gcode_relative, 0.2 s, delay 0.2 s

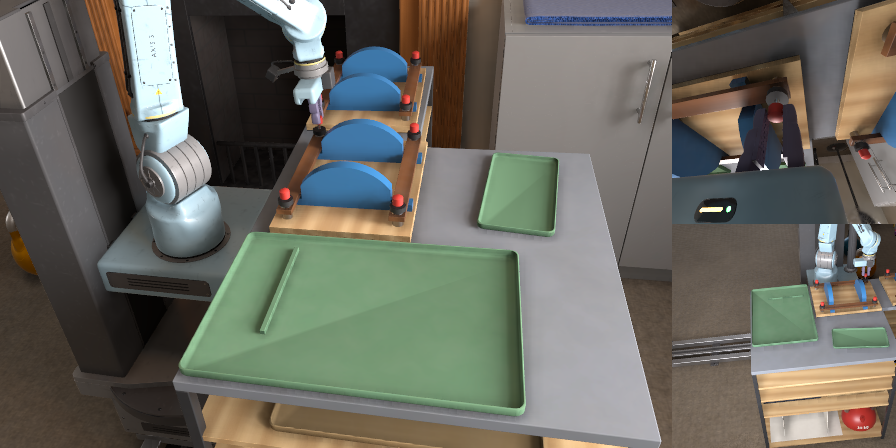R 312 187 88, 7 -1 -100, -1 100 -1, 17. Base. Camera 638 -971 654, -21 79 -58, 98 21 -6

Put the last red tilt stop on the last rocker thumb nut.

G91 G1 X0.0 Y-0.3 Z-2.1 A0.0 B0.0 C0.0 S0.0
